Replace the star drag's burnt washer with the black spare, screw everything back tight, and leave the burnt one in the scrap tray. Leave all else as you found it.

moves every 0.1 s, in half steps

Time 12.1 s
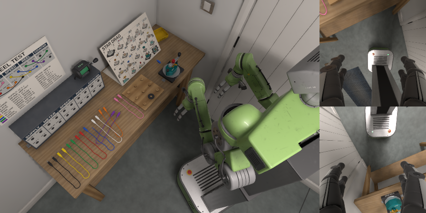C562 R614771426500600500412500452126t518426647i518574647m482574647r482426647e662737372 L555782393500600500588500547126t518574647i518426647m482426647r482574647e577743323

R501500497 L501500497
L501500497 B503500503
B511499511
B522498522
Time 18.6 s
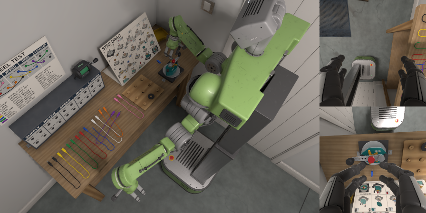C562 R535780494500600500437500422031t518476646i518524647m482524647r482476647e591740447 L479776290500600501422500562126t518574647i518426647m482426647r482574647e535736338

R505510507
R505520507500502500500
R503530503
R502536499
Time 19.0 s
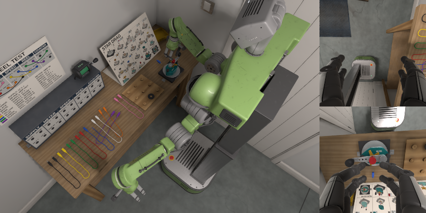C562 R535784496500600500436500423031t518476646i518524647m482524647r482476647e591742447 L479776290500600501422500562126t518574647i518426647m482426647r482574647e535736338

R504540499
R504534499
R503524501t500502500i500497500m500497500r500503500
R502512499501494502500t500508500i500492500m500492500r500508500
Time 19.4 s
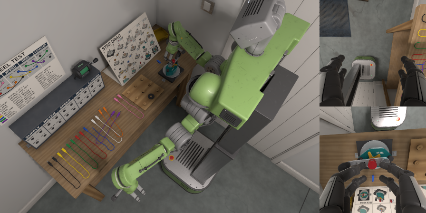C562 R535791496500600500436500423030t518477646i518523647m482523647r482477647e592746446 L479776290500600501422500562126t518574647i518426647m482426647r482574647e535736338

R502504499501490502500t500502500i500496499m500496499r500504499
R502500499500498500500t500510496i500484494m500484494r500516494
R503500501500506500500t500503500i500497500m500497500r500503500
R503500501500502500500t500498501i500502501m500498501r500502501
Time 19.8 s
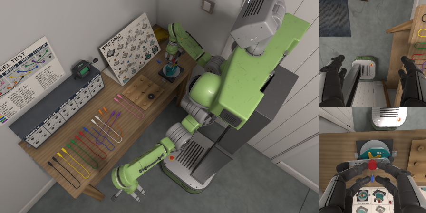C562 R535792495500600500437500422018t518482645i518516645m482511644r482489644e592747446 L479776290500600501422500562126t518574647i518426647m482426647r482574647e535736338

R502498499500490500500t500499500i500500501m500504502r500496502
R500500496500470500500t500510496i500483493m500487494r500513494
R499500492500448500500t500522490i500469484m500472485r500528485
R498498488500418500500t500526487i500464479m500467480r500533480
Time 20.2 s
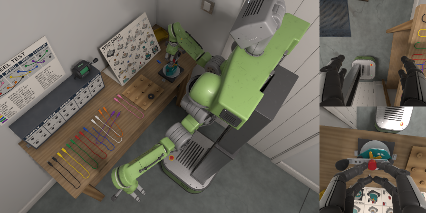C562 R535792495500600500455500411016t519483645i518515646m482506642r482494642e592746446 L479776290500600501422500562126t518574647i518426647m482426647r482574647e535736338

R499498485500402500500t500525488i500465480m500475485r500525485
R500498489501432502500i500465480
R500498496500474500500
R499498498500496500500
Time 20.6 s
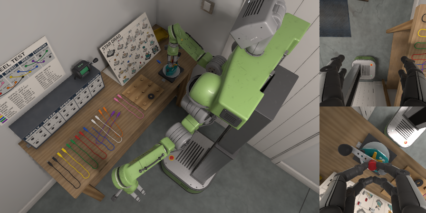C562 R534792493500600500500500400015t519484645i518515645m482505642r482495642e593744445 L479776290500600501422500562126t518574647i518426647m482426647r482574647e535736338

hold
R501498497500494500500t500523489i500467482m500477487r500523487
R504496492500456500500t500521490i500470484m500480489r500520489
R504496488500414500500t500520491i500472486m500482490r500518490
